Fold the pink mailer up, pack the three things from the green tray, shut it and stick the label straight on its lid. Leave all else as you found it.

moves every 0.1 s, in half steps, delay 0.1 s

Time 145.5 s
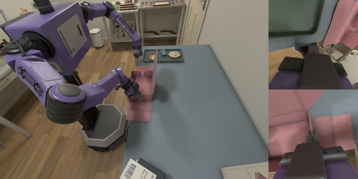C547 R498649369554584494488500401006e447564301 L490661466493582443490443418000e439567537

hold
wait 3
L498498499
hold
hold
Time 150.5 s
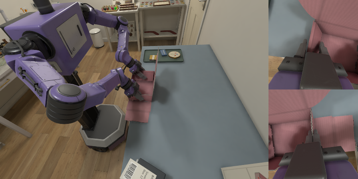C547 R498649369554584493488500401006e448564301 L506647419565576496488505401045e466586503

L503508520509498500490
L506506517506498501490
L507508513508496502490
R502504501 L507508511508496502490
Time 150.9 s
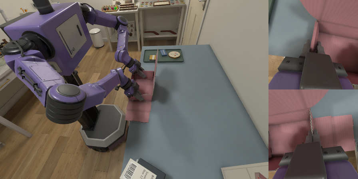C547 R498649369554584493488500401006e448564301 L506647421565576497487507401025e465586504

L506506506506496501490
L505506503506498501491
L503506502504498500492
L505506503500496500493
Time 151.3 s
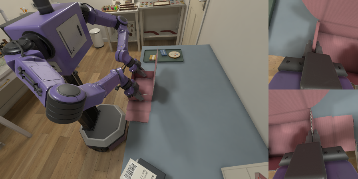C547 R498649369554584493488500401006e448564301 L506647422565576497487508401015e465586504

L505504503495494502493
L505504503489494503500
L505504503487494502500
hold
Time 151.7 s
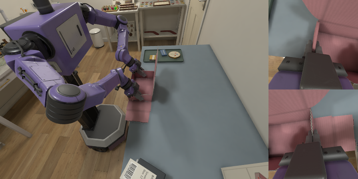C547 R498649369554584493488500401006e448564301 L506647421564576494486504401014e465585506

hold
L506504506
L505504507
hold
